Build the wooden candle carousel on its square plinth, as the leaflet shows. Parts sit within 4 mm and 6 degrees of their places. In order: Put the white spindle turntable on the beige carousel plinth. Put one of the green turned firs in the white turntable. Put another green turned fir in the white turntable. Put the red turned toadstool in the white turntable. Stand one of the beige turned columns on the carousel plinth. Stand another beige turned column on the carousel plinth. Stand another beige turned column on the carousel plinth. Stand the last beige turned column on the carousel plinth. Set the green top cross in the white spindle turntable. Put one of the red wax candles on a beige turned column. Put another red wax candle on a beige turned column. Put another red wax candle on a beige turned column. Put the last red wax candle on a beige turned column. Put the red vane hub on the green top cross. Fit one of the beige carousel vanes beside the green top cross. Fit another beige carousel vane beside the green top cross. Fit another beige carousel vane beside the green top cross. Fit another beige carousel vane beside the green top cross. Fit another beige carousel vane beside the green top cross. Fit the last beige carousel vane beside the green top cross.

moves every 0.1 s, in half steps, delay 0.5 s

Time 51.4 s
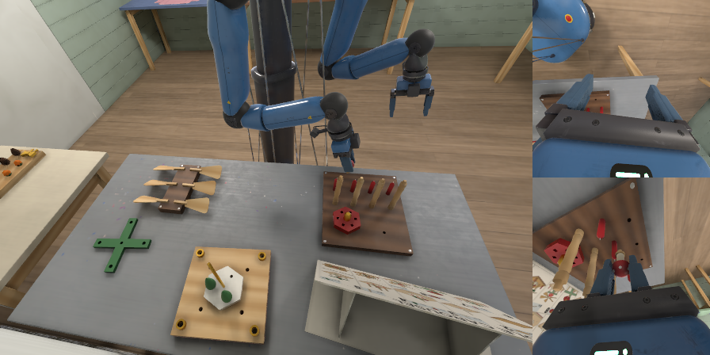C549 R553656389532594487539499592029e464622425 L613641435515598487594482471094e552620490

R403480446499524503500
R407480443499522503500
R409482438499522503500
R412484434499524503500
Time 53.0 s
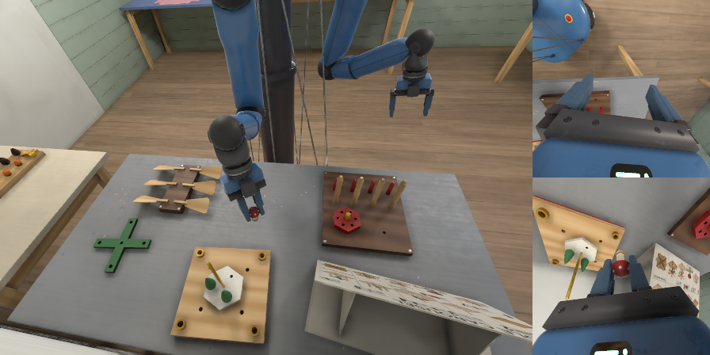C549 R478640333515594469590499543029e476622424 L613641435515598487594482471094e552620490

R477572466498518501500
R492586490
R500580500
R501564502
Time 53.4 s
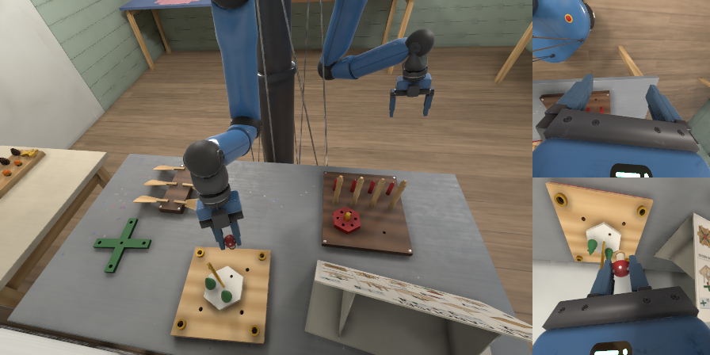C549 R464642315507594467598500520029e473621406 L613641435515598487594482471094e552620490

R500546500
R500532500
R500516500
hold
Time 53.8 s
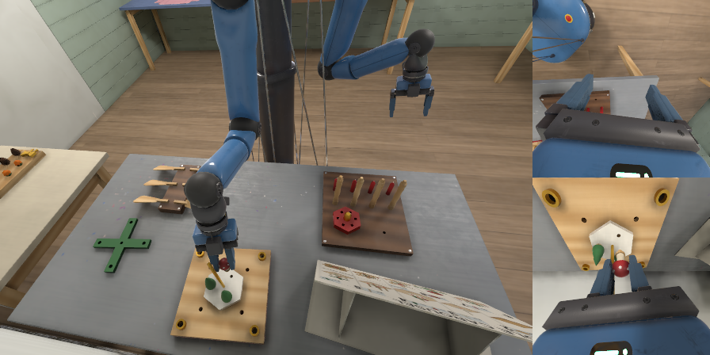C549 R460658309503594467600500510029e472621404 L613641435515598487594482471094e552620490

R501500502
hold
hold
R500502500
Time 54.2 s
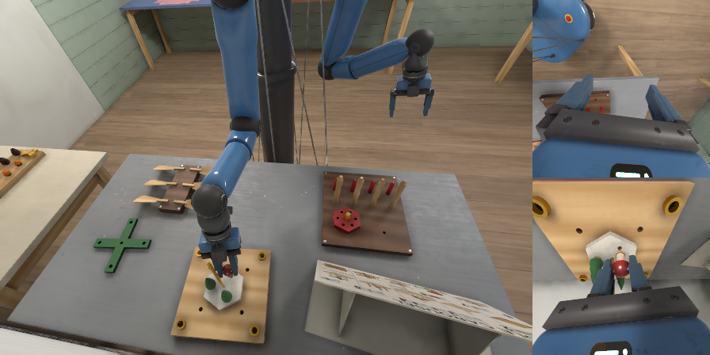C549 R460667309503594466599500510029e473621406 L613641435515598487594482471094e552620490

R499506498
R499510498
R500512500
R500514500
R500514500
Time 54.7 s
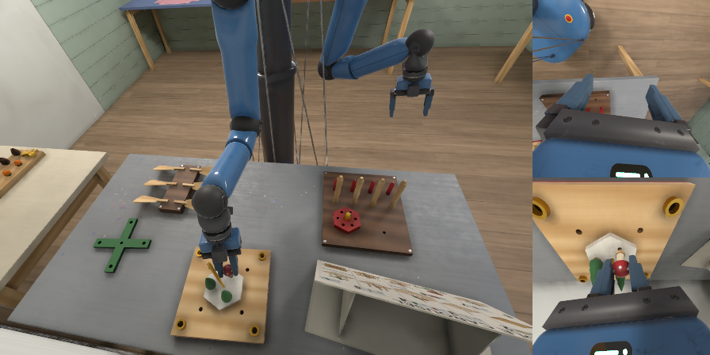C549 R460667309503594466599500510029e473621407 L613641435515598487594482471094e552620490

R501508502
hold
R500502500
hold
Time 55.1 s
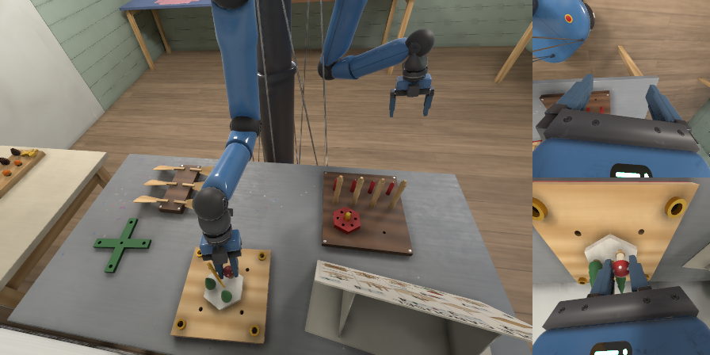C549 R460669309503594466599500510029e473621407 L613641435515598487594482471094e552620490

hold
R500502500500500500510
R500502500500500500508
hold
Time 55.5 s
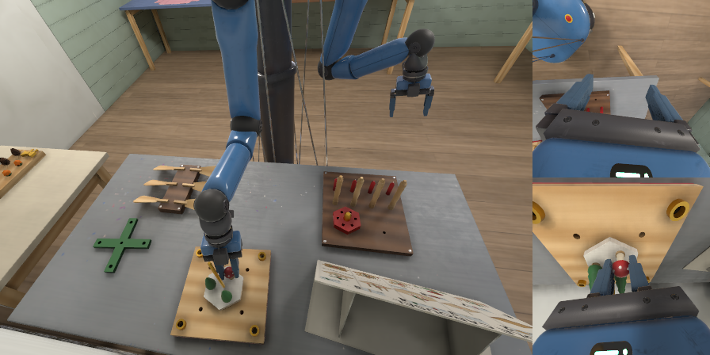C549 R460671309503594466599500510029e473621407 L613641435515598487594482471094e552620490

hold
hold
hold
hold
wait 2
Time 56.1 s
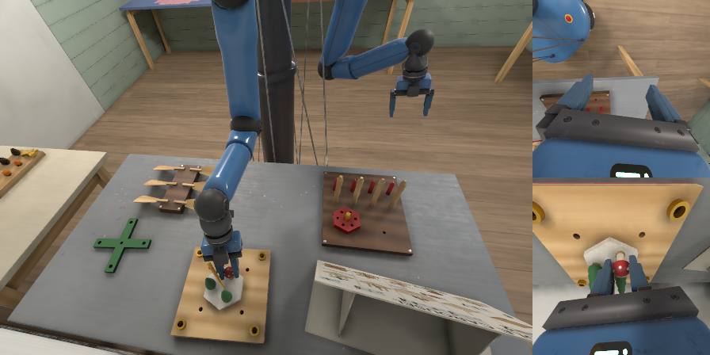C549 R460671309503594466599500510029e473621407 L613641435515598487594482471094e552620490

hold
R500486500
R500472500
R507458506500498500500
R517448513500494500500
R543452529500488500500
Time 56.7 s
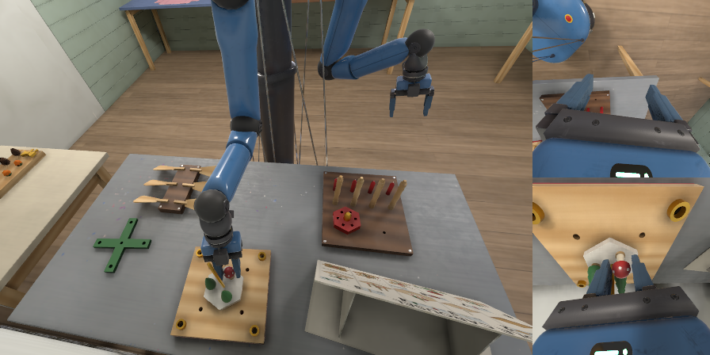C549 R460671309503594466599500510037e473621407 L613641435515598487594482471094e552620490

R566462546500484500500
R580470556500484500500
R585472558502484499500
R586474560502486499500
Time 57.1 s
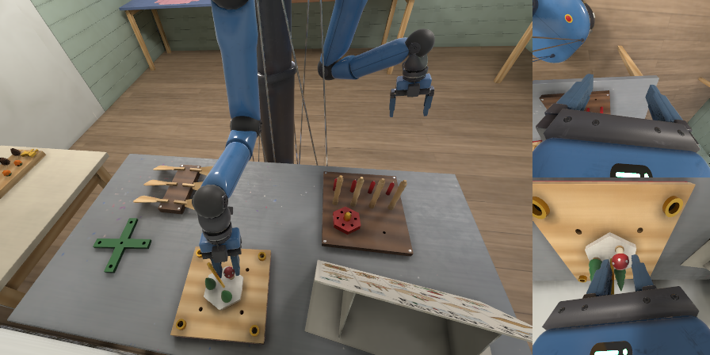C549 R461664309504594466599500511037e473621408 L613641435515598487594482471094e552620490

R584478561500488500500
R586480560499488498500
R586480560501486497500
R586480560502486499500
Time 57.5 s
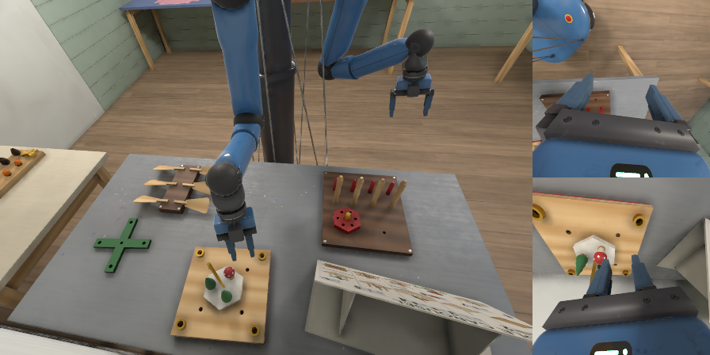C549 R475656320507594466598501522037e475622418 L613641435515598487594482471094e552620490

R587482562502488499500
R587484562501488497500
R588484559501488497500
R589486561500488500500
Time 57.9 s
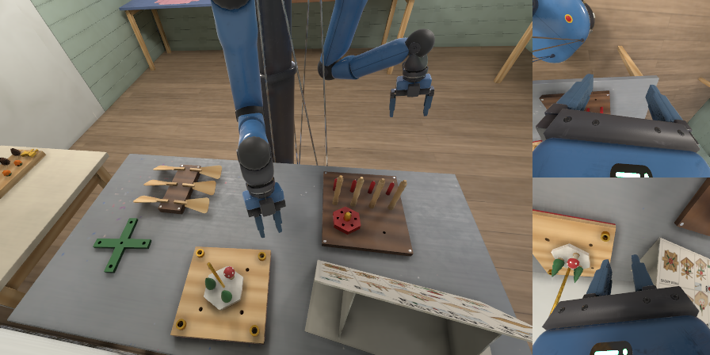C549 R492651331510594467595501530037e475622426 L613641435515598487594482471094e552620490

R589486561500486500500
R587490562502486499500
R585492558501484497500
R575496553501484497500
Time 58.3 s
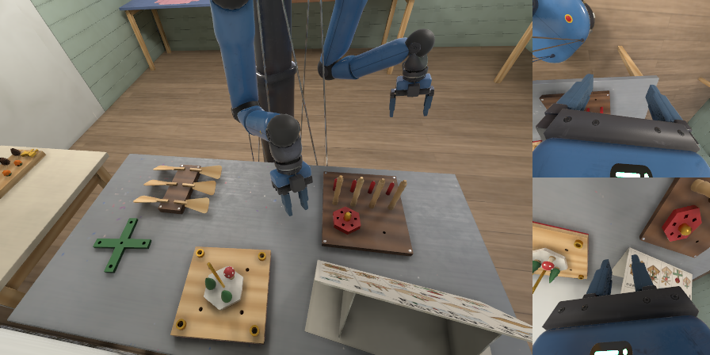C549 R513647347513594468592500540037e470622430 L613641435515598487594482471094e552620490

R563500545502484499500
R546508532502488499500
R530512519502492499500
R514508510
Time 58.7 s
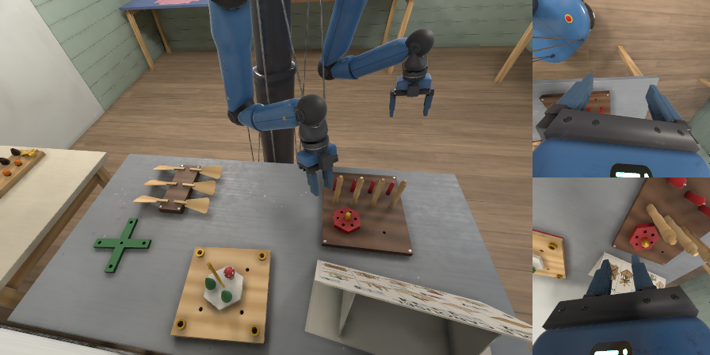C549 R531644360516594470587501549037e468622426 L613641435515598487594482471094e552620490

hold
R500500500
hold
R500502500
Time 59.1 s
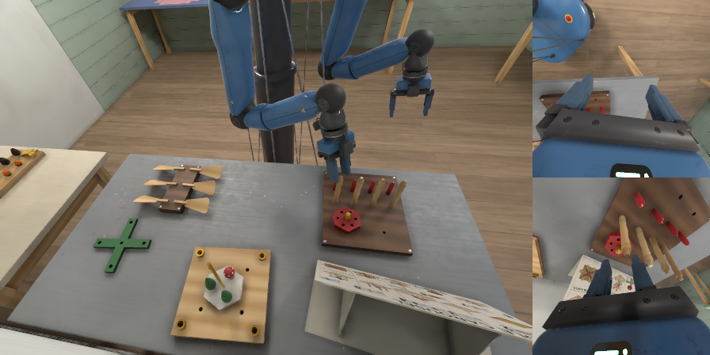C549 R542644369519594471582501557037e470622424 L613641435515598487594482471094e552620490

R500514500
R498526501499500498500
R498538501
R499544503
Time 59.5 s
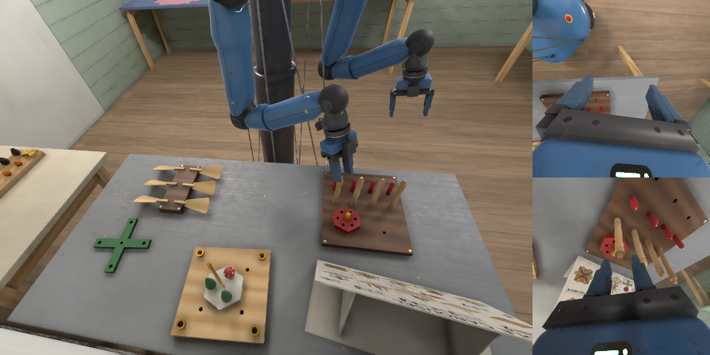C549 R544645370520594472581500558037e470622423 L613641435515598487594482471094e552620490

R499540503
R500530500
R500518500
hold
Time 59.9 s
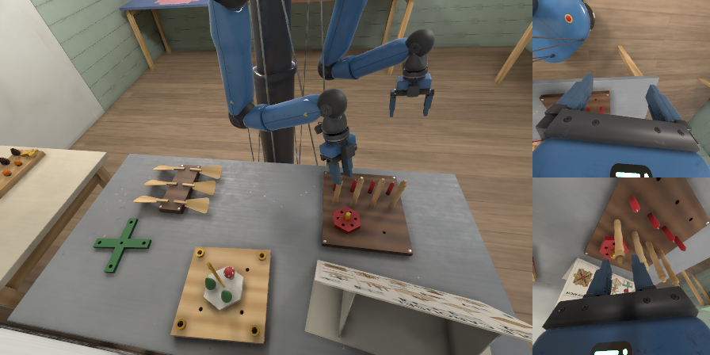C549 R544649370520594472581500558037e469622424 L613641435515598487594482471094e552620490

hold
R500498500500498500463
hold
hold
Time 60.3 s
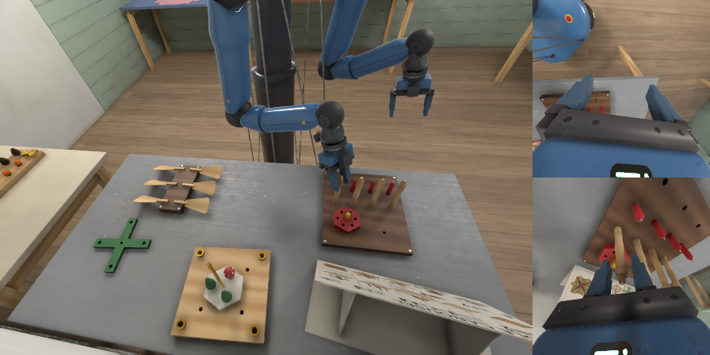C549 R544657370520594472581500558037e466622426 L613641435515598487594482471094e552620490

hold
hold
R500500500
hold
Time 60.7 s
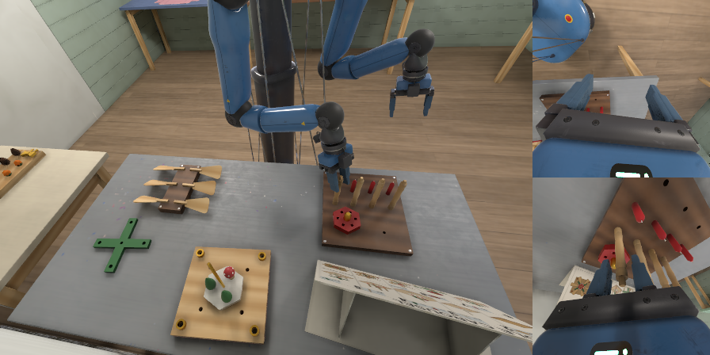C549 R544657370520594472581500559037e466622426 L613641435515598487594482471094e552620490

hold
R500488500
R500474500
R500462500
R497456497
R484456474
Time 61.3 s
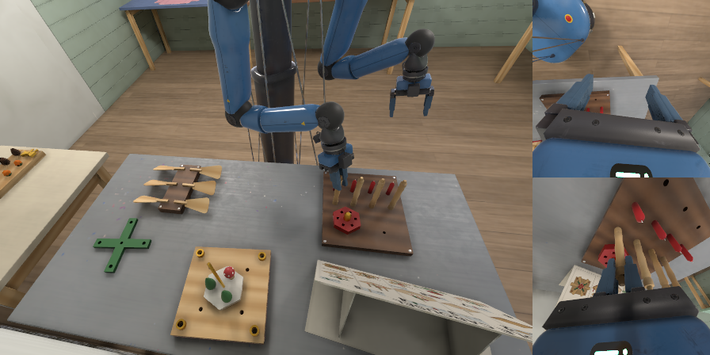C549 R544657370520594472581500559017e466622426 L613641435515598487594482471094e552620490

R468460448
R452466428
R444472416
R440478413
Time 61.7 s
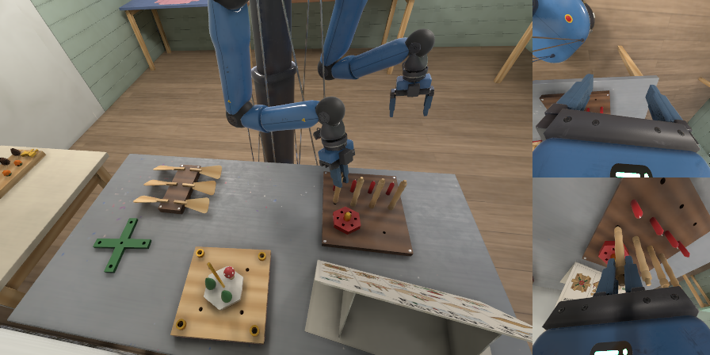C549 R544651370521594472581500559017e468622425 L613641435515598487594482471094e552620490

R439480414
R435480415
R431482417
R428484420
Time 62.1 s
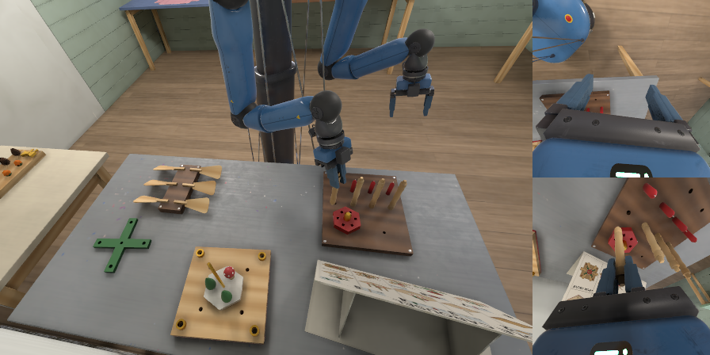C549 R538644360521594473581499559017e471622424 L613641435515598487594482471094e552620490

R427484422
R424484426
R421484429
R416484435
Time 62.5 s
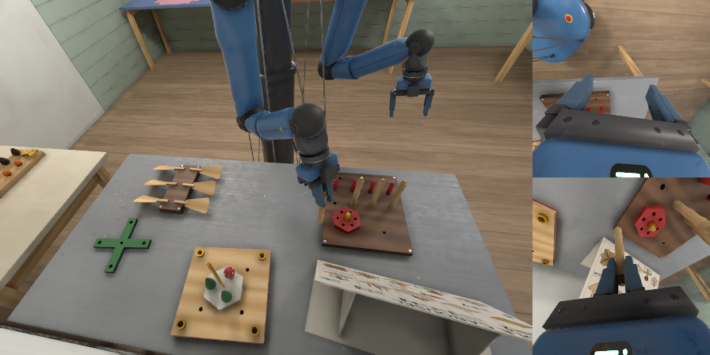C549 R523638338521594473581499559017e478622415 L613641435515598487594482471094e552620490

R413486438
R410486441
R408486446
R406488452
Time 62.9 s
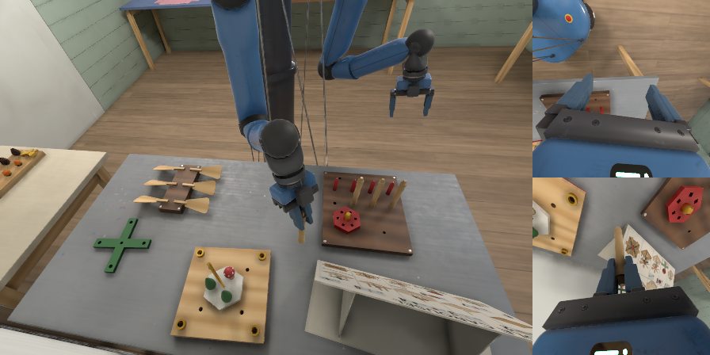C549 R509635323521594473581499559017e479621406 L613641435515598487594482471094e552620490

R402490455
R402490459
R401492462
R399494463
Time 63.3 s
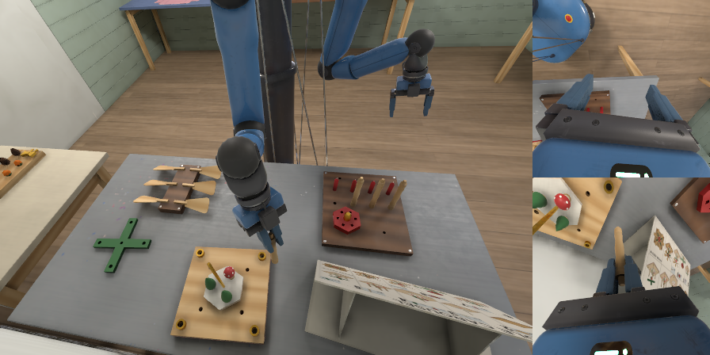C549 R490632309521594473581499559017e476618394 L613641435515598487594482471094e552620490

R400496466
R406510471
R418528475
R451556484
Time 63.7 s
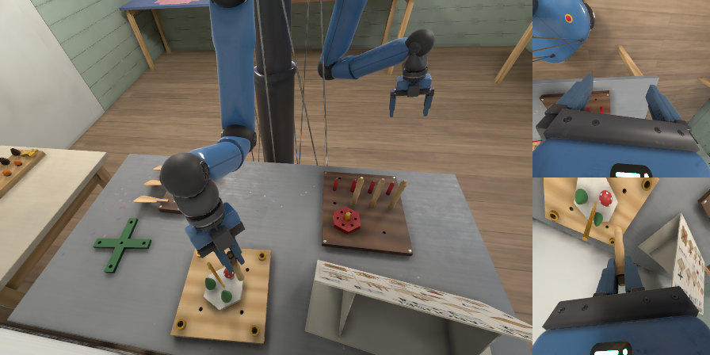C549 R469630299521594473581499559017e469614383 L613641435515598487594482471094e552620490

R485578495499502503500
R503578501
R505562502
R503544501
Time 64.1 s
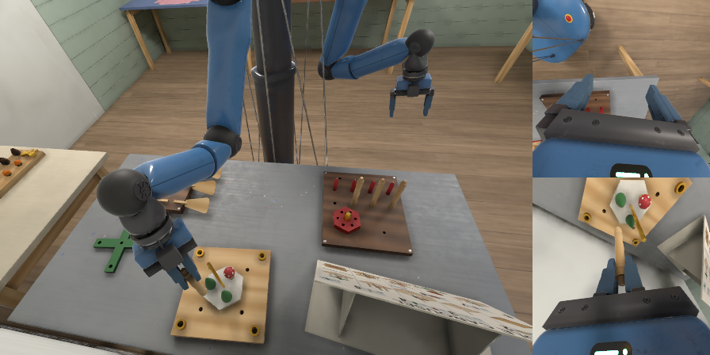C549 R447630291521594473581499559017e459609375 L613641435515598487594482471094e552620490

R501532502
R500516500
R500504500
hold
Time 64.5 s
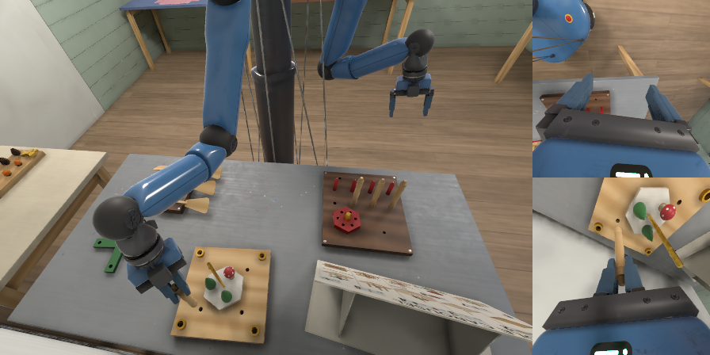C549 R441646289520594472581500558017e458610377 L613641435515598487594482471094e552620490

hold
R502500499
R502504499502500499500
R502510499
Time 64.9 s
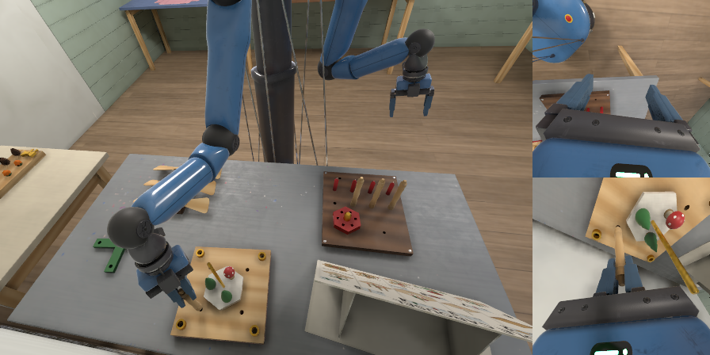C549 R441652289520594472581500558017e458610378 L613641435515598487594482471094e552620490

R500514500
R500516500
R500516500
R500510500
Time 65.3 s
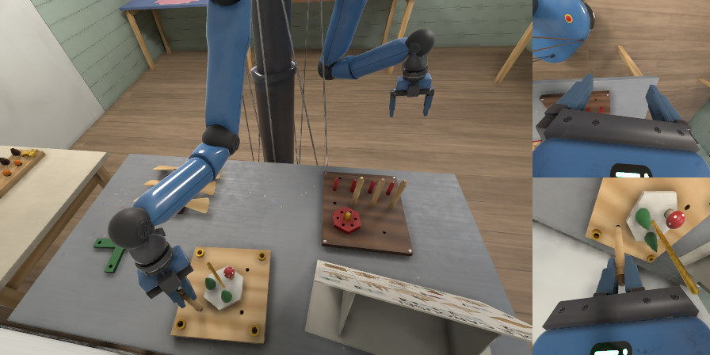C549 R441653289520594472581500558017e459610378 L613641435515598487594482471094e552620490

hold
hold
R500502500501500502510
R500502500501500502508
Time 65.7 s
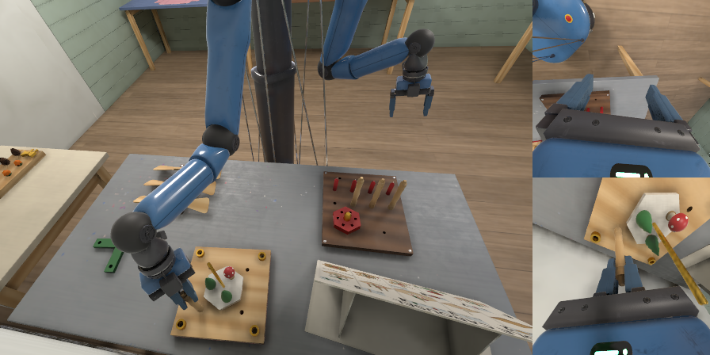C549 R441656288520594473581499558017e459610378 L613641435515598487594482471094e552620490

R500502500500500500500
hold
hold
hold
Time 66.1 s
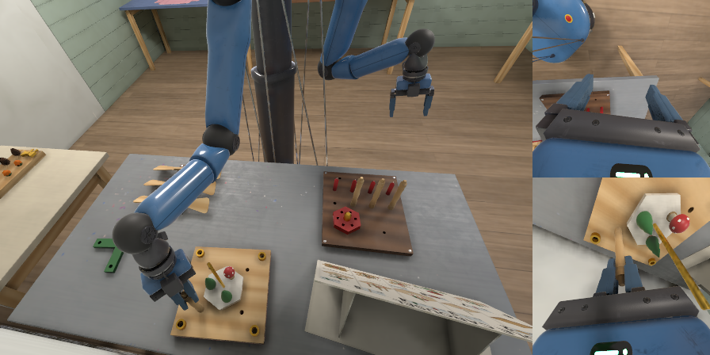C549 R441656289520594473581500558017e459610378 L613641435515598487594482471094e552620490

R500498500
hold
hold
hold
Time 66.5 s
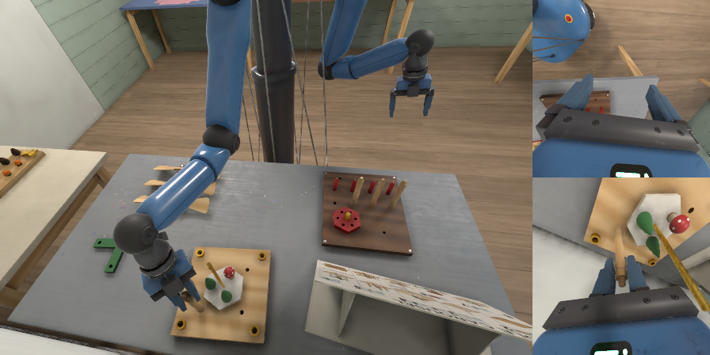C549 R441657289520594473581500558025e459610378 L613642435515598487594482471094e552620490

R500486500
R500468500
R500450500
R503436501
R512426504
R529426509500500500510
R561448516
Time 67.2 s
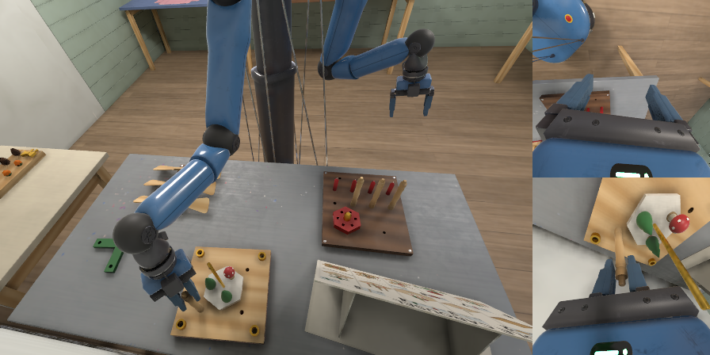C549 R441656289519594473581500558025e459610378 L613641435515598487594482471094e552620490

R590476524
R605494530
R605498532
R603500532
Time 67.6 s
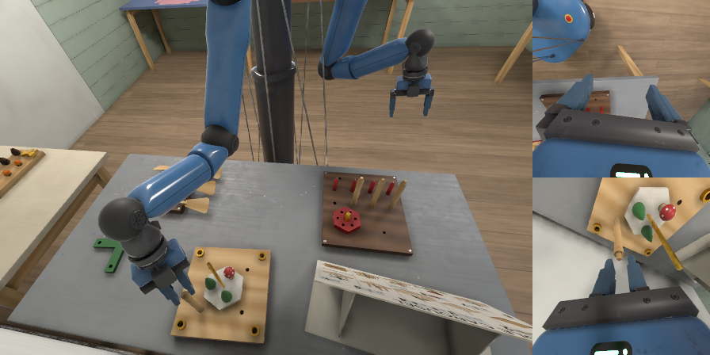C549 R442642289519594473581500558025e458609376 L613641435515598487594482471094e552620490

R603500532
R603502537
R600502540
R598502545
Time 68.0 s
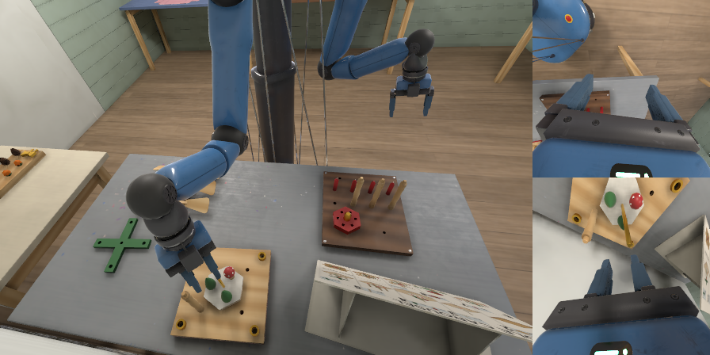C549 R459635294519594472581501558035e466613381 L613641435515598487594482471094e552620490

R596502548
R596504552
R593506555
R590506559
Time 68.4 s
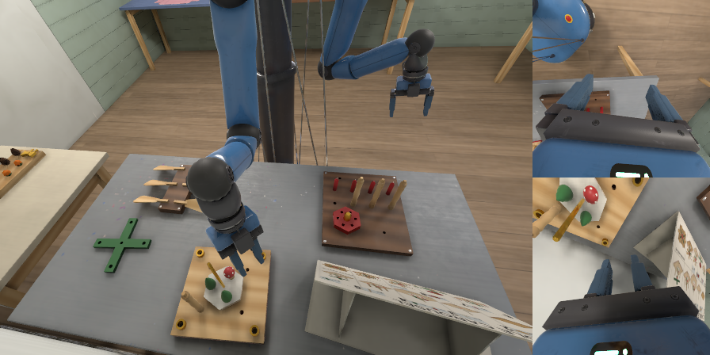C549 R482635302519594472581501558035e474617388 L613641435515598487594482471094e552620490

R589506563
R584506567
R581508570
R580508573
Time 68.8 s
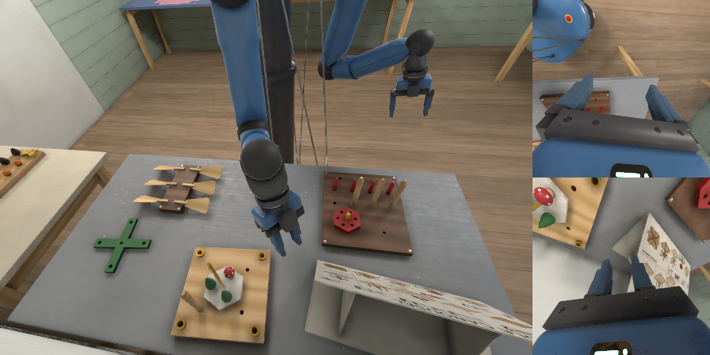C549 R504635313519594472581501558035e480619397 L613641435515598487594482471094e552620490

R577508576
R573510578
R572512580
R572512580501498497500
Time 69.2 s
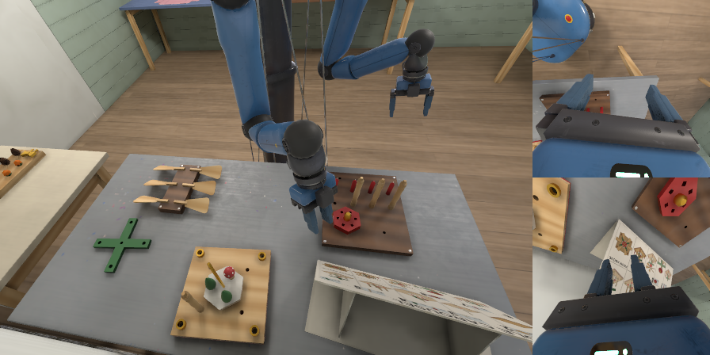C549 R523637327519594472581501558035e482621406 L613641435515598487594482471094e552620490

R567514578
R558516570
R549516559
R535516543
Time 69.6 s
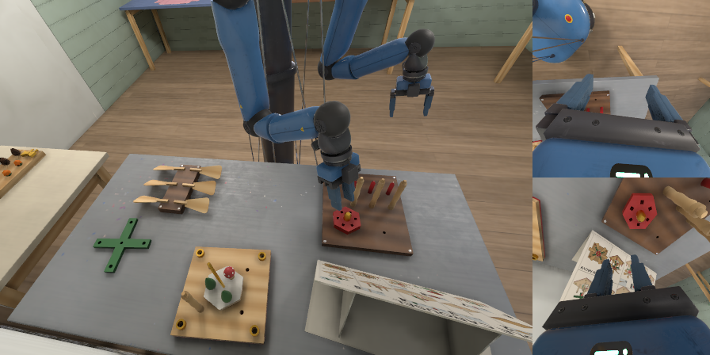C549 R540639344519594472582501558035e482622413 L613641435515598487594482471094e552620490

R520514527
R509510512
R503504503
hold
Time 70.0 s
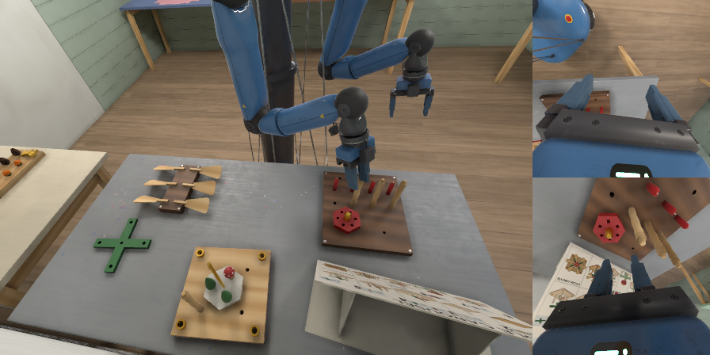C549 R554642361520594472581500558035e482622416 L613641435515598487594482471094e552620490

hold
R500512500
R500528500497500499500
R498540501
